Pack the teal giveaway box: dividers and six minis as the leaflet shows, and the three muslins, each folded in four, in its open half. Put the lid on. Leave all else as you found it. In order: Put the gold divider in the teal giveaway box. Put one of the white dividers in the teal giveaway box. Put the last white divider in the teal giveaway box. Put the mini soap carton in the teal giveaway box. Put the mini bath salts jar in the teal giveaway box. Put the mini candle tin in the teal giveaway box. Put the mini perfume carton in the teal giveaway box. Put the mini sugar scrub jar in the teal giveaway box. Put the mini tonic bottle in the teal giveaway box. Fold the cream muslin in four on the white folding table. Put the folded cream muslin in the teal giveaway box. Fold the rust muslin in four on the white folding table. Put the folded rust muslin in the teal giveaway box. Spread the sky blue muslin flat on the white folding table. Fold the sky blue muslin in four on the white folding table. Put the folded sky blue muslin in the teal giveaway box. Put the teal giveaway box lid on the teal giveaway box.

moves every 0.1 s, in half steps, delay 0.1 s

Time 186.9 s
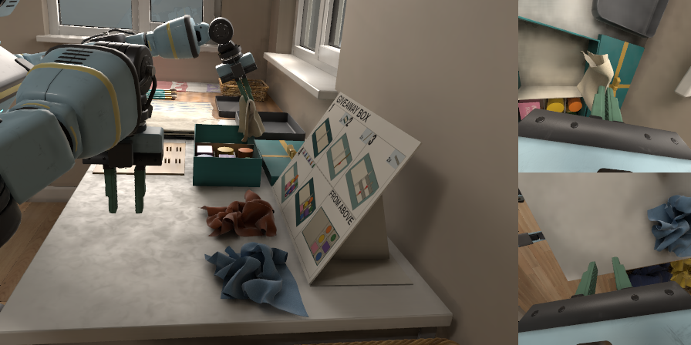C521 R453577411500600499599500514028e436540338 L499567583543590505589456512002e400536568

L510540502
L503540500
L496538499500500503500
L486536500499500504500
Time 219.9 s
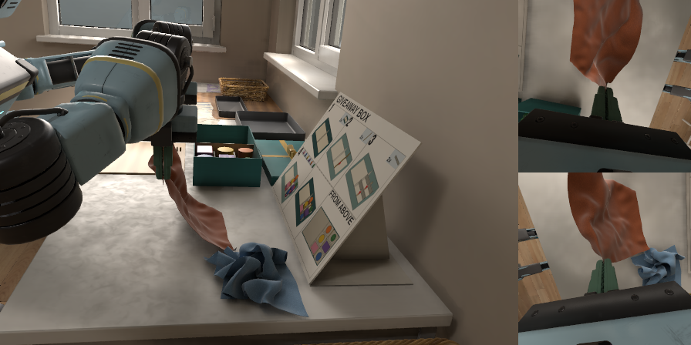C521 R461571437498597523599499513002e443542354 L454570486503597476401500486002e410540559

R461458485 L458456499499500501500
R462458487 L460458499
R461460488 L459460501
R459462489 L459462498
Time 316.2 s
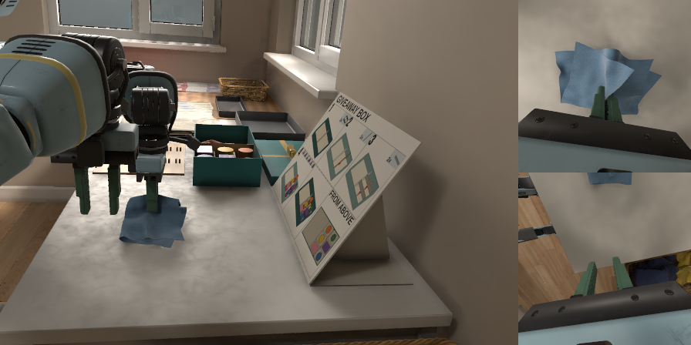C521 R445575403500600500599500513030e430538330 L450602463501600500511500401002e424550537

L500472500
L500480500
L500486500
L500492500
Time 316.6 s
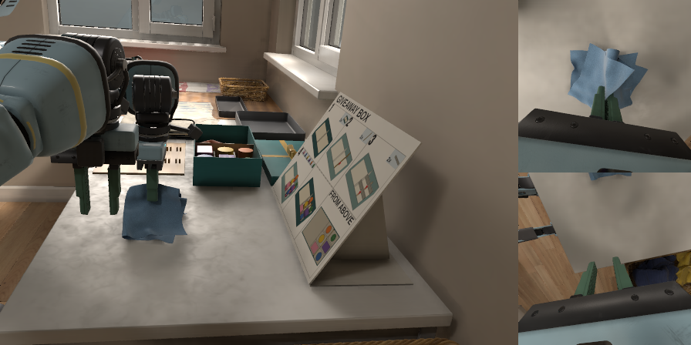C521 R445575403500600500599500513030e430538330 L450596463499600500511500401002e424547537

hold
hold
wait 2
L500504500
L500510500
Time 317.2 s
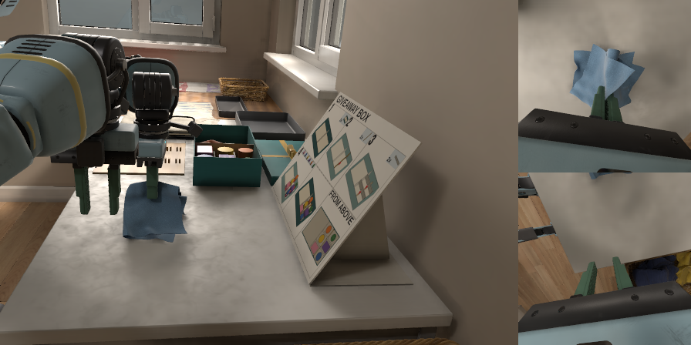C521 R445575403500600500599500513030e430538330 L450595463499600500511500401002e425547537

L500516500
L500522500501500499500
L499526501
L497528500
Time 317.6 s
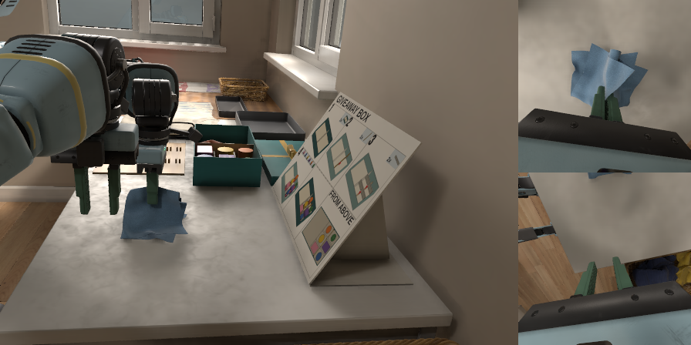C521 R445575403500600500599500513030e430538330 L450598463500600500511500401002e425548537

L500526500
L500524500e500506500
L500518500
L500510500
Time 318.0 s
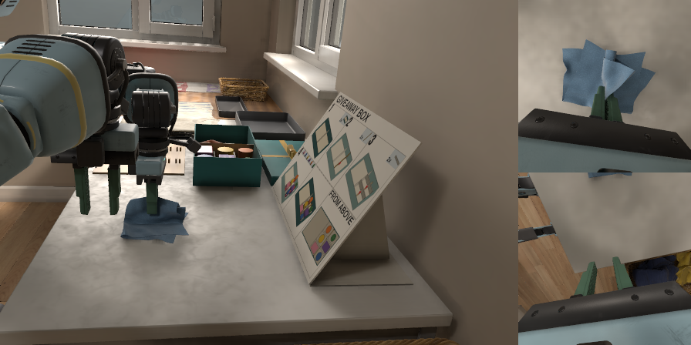C521 R445575403500600500599500513030e430538330 L450604463500600500511500401002e425551537

L500506500
hold
hold
hold
L500500500500500500529
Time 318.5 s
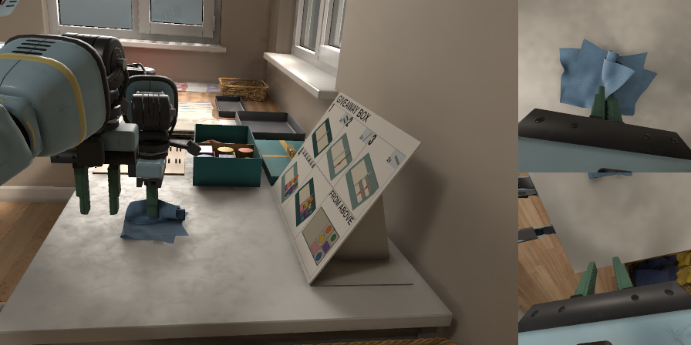C521 R445575403500600500599500513030e430538330 L450605463500600500511500401002e425552537

hold
hold
hold
hold
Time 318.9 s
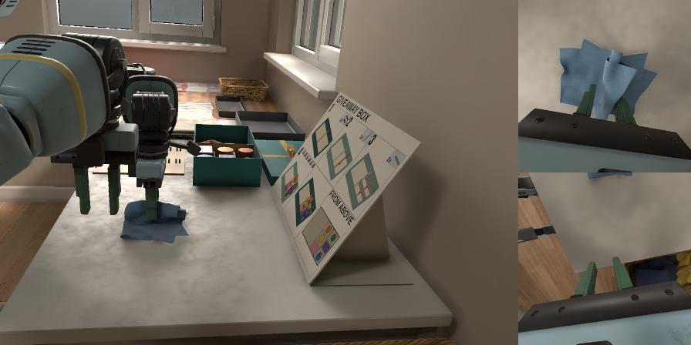C521 R445575403500600500599500513030e430538330 L450605463500600500511500401031e425552537

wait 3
R501500501 L500494500
R501502504 L500486500
R500504506 L500474500
R501506507500500500503 L500464503500500500503
R503506511 L499460504
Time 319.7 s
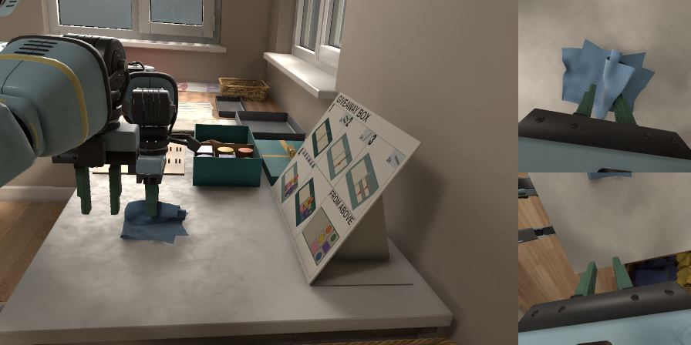C521 R445575404500600500599500513030e430538331 L450603463500600500511500401031e425550537

R505508517 L500462506500504500500
R508510523 L501472510500516500500
R509512527500500500504 L503478514500528500503
R511512531 L501484518500534500500
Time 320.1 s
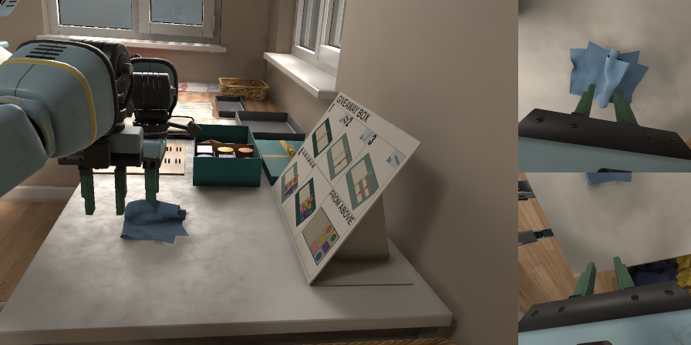C521 R446577407500600500599500513033e433539334 L450594465500600500506500400034e424547538

R511514534 L501488521500536500500
R512516536 L501492521500536500500e493494515
R512516536500500500504 L501492518500536500504e493494515
R512514536 L501492518500538500500e491492517
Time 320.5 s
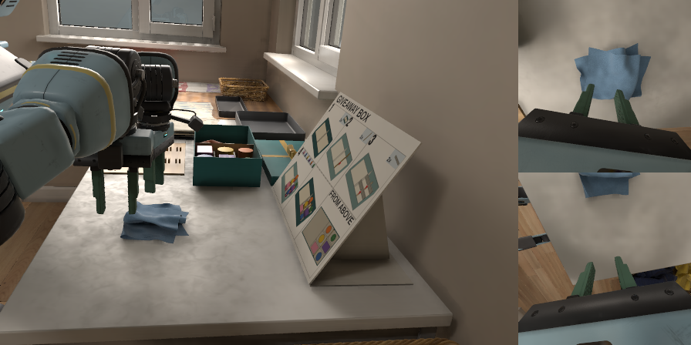C521 R448580414500600500599500513037e437540340 L450592469500600500480500402037e422546541

R512514536500500500503 L501492521500538500500
R512514536 L501492521500536500500
R512516536 L501494521500536500504
R512516533 L501496518500536500500
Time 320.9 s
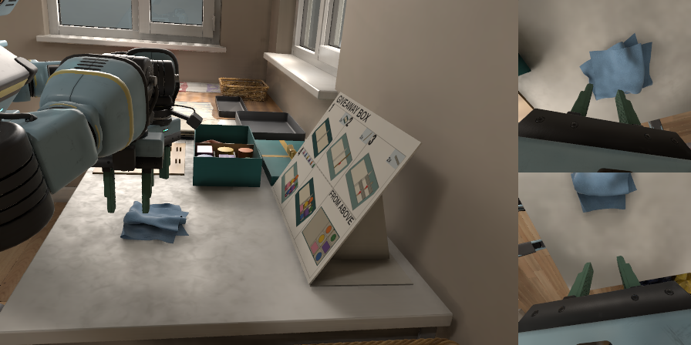C521 R451583422500600500599500513044e440541347 L450590473500600500453500411041e421545545

R509516530 L502502517500536500500
R509516527 L503506514500536500500
R508518526501500499503 L501508513500536500500
R508518526 L501510513500538500500
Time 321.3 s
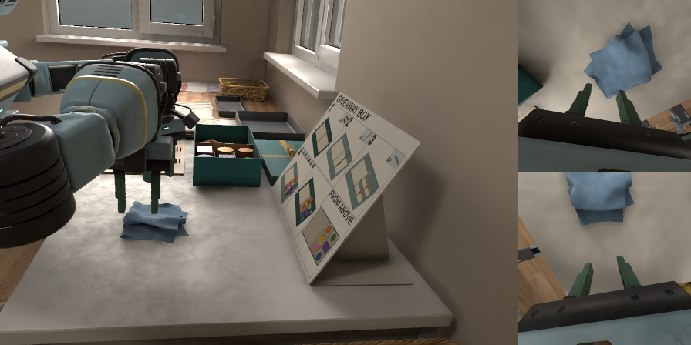C521 R453586429500600500599500513044e443543354 L451590477500600500431500427045e419546548

R507518524e508502526 L501512513500538500503
R508518523e507500521 L501512513500536500500
R508518523500500500500 L501512513500536500500
R507518524 L501512513500536500500e494502508
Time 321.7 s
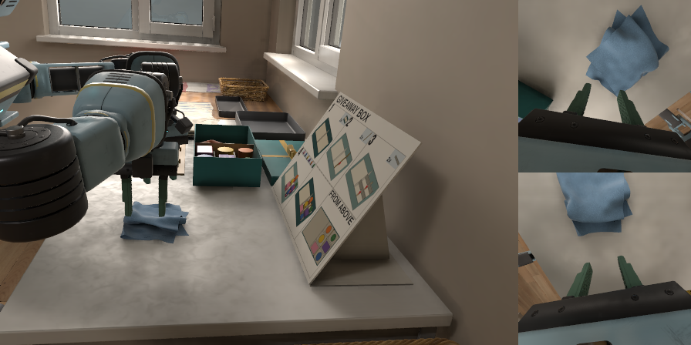C521 R455590434500600500599500513047e444544358 L451592480500600499414500449048e418548550

R507518524500500500503 L501514513500536500500e494500508
R507518521 L501512513500536500500
R507518521 L500512511500532500500
R505512517 L501508507500524500500
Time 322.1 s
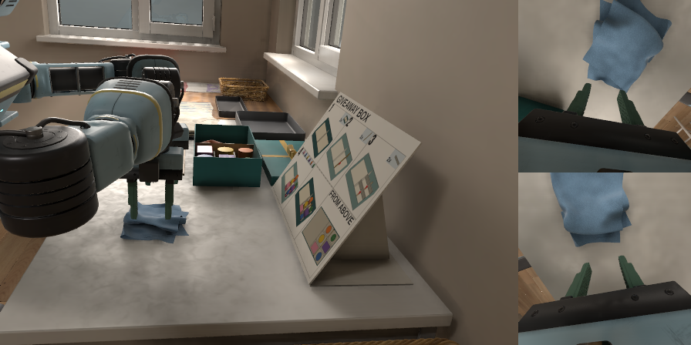C521 R456594439500600500599500513050e446545363 L451595482500600499403500474048e416549552

R504508510 L501504504500516500500
L500502503
hold
hold
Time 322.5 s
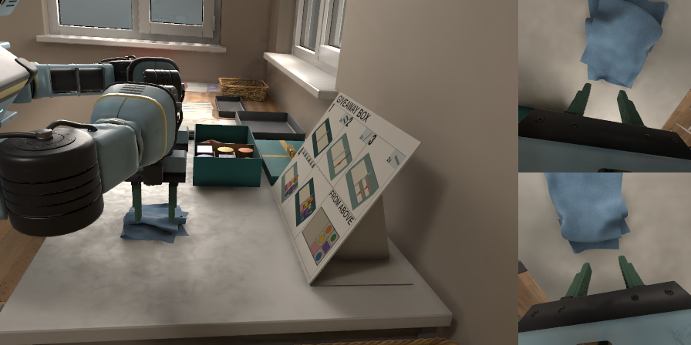C521 R457596441500600500599500513050e446546366 L451596484500600499401500487048e416550553

hold
hold
L500504494500500500503
L502508490
L502516484
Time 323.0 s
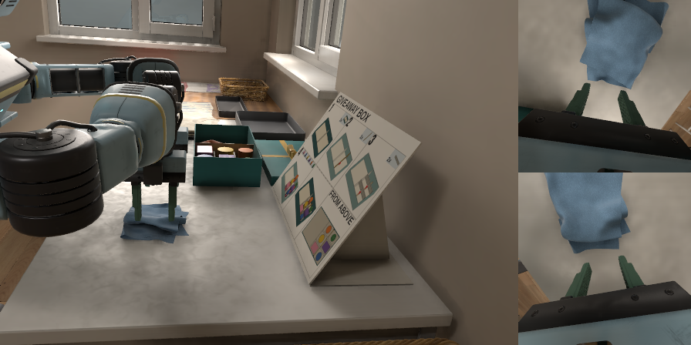C521 R457596441500600500599500513050e446546366 L451597483500600499401500487051e416550553

L502522479503500500500
L502526473
L502528473
L500526480500500500503
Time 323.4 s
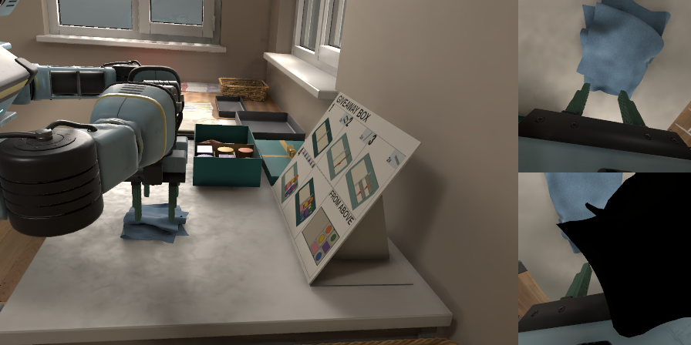C521 R457596441500600500599500513050e446546366 L452601478500600501401500487051e418552549

R499500501 L500524486
L502522490
L502520493
L500518497
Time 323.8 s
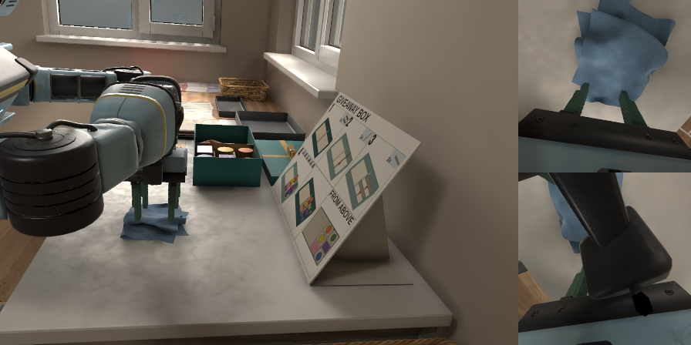C521 R457596441500600500599500513050e446546366 L452606475500600501401500487054e420555546

L500514500
L500510500
L500506500
L500502500500500500497
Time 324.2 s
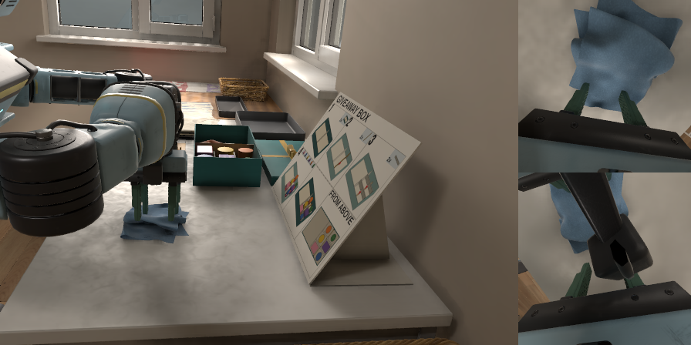C521 R457596441500600500599500513050e446546366 L452609475500600501401500487054e420557546

hold
L500502500
hold
hold
hold
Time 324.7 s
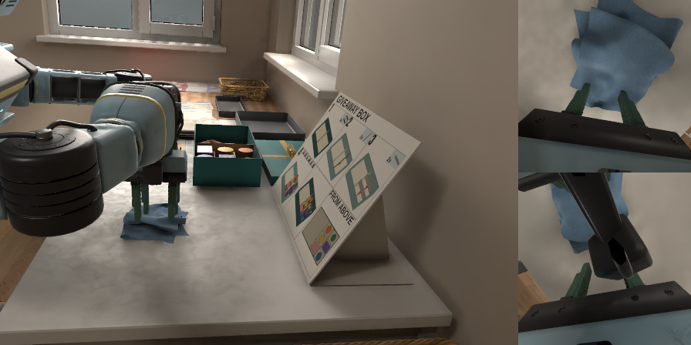C521 R457596441500600500599500513050e446546366 L452609475500600500401500487051e420557546

L500502500500500500503
hold
hold
L500502500500500500497
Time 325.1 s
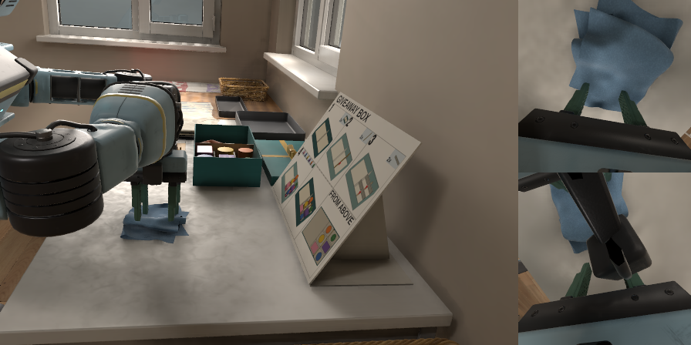C521 R457596441500600500599500513050e446546366 L452609475500600500401500487054e420557546

L500502503
R500502500 L499502504
R499504501 L498502510
R500508503 L498502516
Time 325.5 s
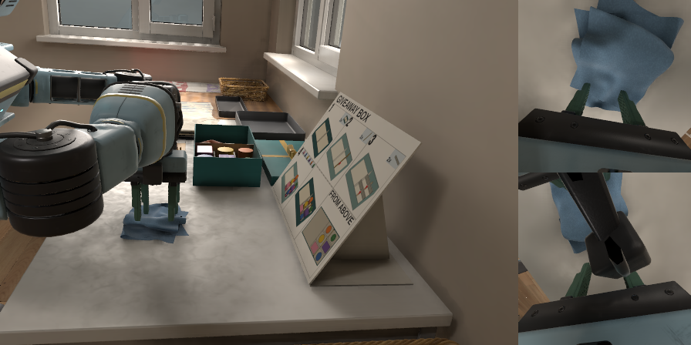C521 R457596441500600500599500513050e446546366 L452609475500600500401501487051e420557546

R499510504500500500503 L497502520
R499512504 L497502523501500501503e490494518
R499512504 L497502525e490492518
R499512504 L497502525500500500497
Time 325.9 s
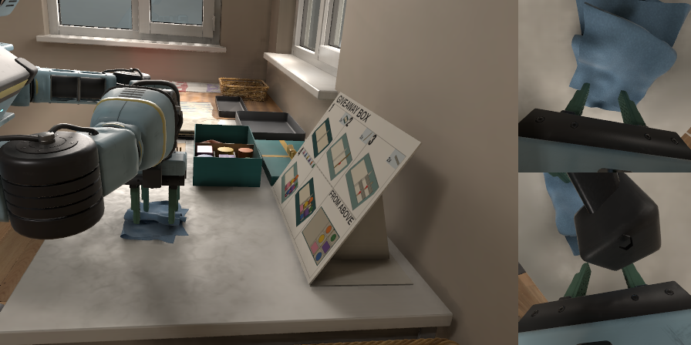C521 R457598442500600500599500513053e446548366 L452609479500600501401500487054e418556549

R499512504 L497502525
R499510504 L498502524
R499508504 L497502520
R500506503 L498502513
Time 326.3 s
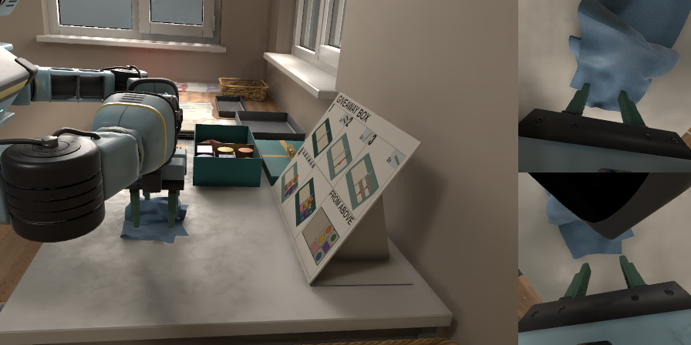C521 R456601443500600500599500513053e446549367 L451609484500600501401501487051e415556553

R500504503 L500502508
hold
L499502501500500500503
L500502500
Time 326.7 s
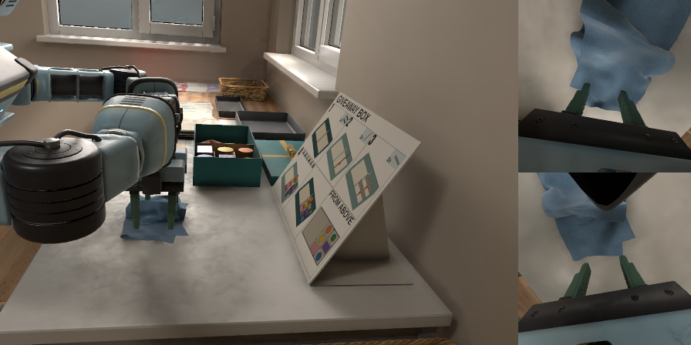C521 R456602443500600500599500513053e447549367 L451609486500600501401500487051e414556555

L500502500500500500497
hold
hold
hold
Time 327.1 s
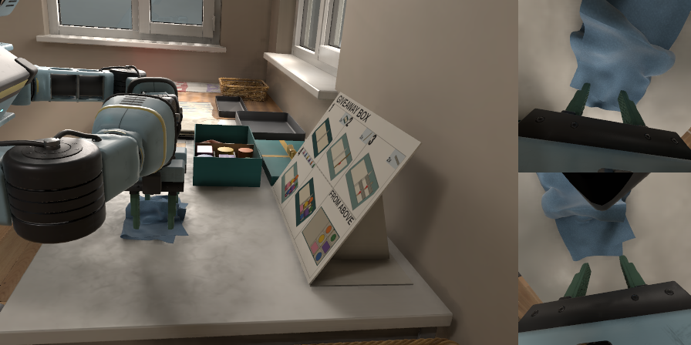C521 R456602443500600500599500513053e447549367 L450609486501600500401501487051e414556555

hold
R500502503
R500504506 L501502499501500501503
R500508514
R498510521
R497512523 L500502500500500500497
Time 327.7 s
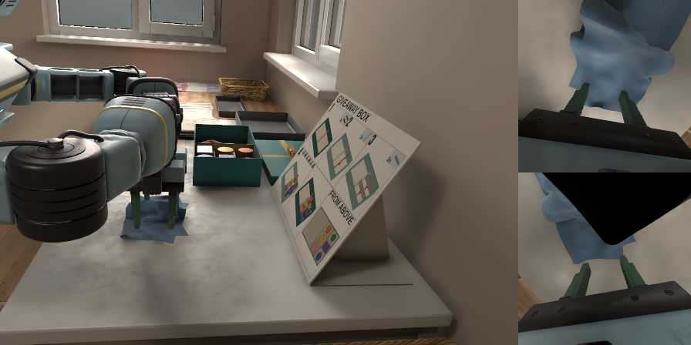C521 R456603445500600500599500513053e447550369 L451609486500600501401500487054e414556554

R497514523
R498516518
R500518514
R498518510
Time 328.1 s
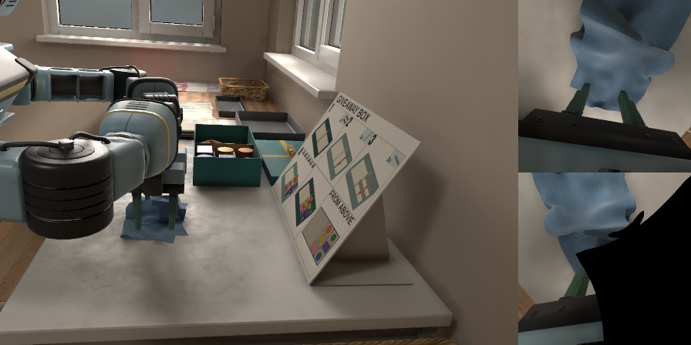C521 R456606450500600500599500513053e447552373 L451609486500600501401500487051e414556554

R498516507
R500512503
R501510501 L500502500499500501503
R500508500
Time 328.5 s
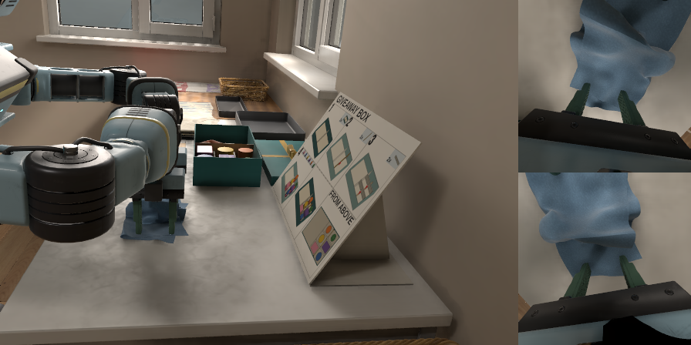C521 R455609451500600500599500513053e447553375 L451609486500600501401500487051e414556554

R500506500
R500504500 L500502500500500500497
hold
hold
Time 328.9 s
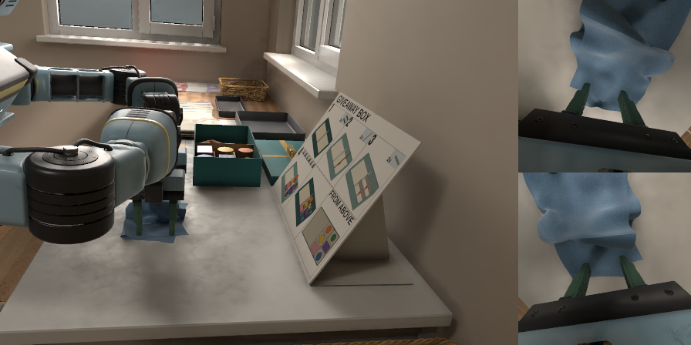C521 R455609451501600500599499513053e447554375 L450609486500600501401500487051e414556555

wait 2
R500504497 L501502501
R502504493 L501502501500498500503
R502504484 L500502503
R502504479499502501500 L500502503500498500497
R503504475499504501500 L500502503
